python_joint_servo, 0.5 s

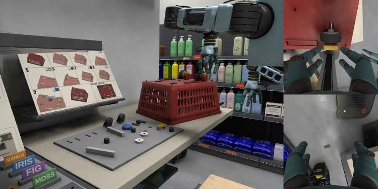R joints -12 15 7 126 18 -115 -87, 334 -302 46, 0 0 -100, 0 100 0, 112, tips 19 -66 131, 19 66 131, -19 66 131, -19 -66 131. L joints 98 18 -93 100 -82 88 -4, 410 -3 238, -1 1 -100, 7 -100 -1, 47, tips 19 31 131, 19 -32 131, -19 -31 131, -19 31 131. Torso joints 742. Base. Camera -363 887 303, 84 -51 -17, -52 -85 0
right.servo_j([-0.204, 0.260, 0.125, 2.195, 0.307, -1.999, -1.513])
right.gripper.move(0.112)
right.move_thumb(0.019, -0.066, 0.131)
right.move_index(0.019, 0.066, 0.131)
right.move_middle(-0.019, 0.066, 0.131)
right.move_ring(-0.019, -0.066, 0.131)
left.servo_j([1.715, 0.309, -1.632, 1.742, -1.434, 1.541, -0.078])
left.gripper.move(0.047)
left.move_thumb(0.019, 0.031, 0.131)
left.move_index(0.019, -0.032, 0.131)
left.move_middle(-0.019, -0.031, 0.131)
left.move_ring(-0.019, 0.031, 0.131)
torso.move(0.742)
base.move(0.000, 0.000, 0.000)

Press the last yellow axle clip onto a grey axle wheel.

left.servo_j([1.767, 0.641, -1.622, 2.017, -1.397, 1.569, 0.312])
left.gripper.move(0.049)
left.move_thumb(0.019, 0.032, 0.131)
left.move_index(0.019, -0.033, 0.131)
left.move_middle(-0.019, -0.032, 0.131)
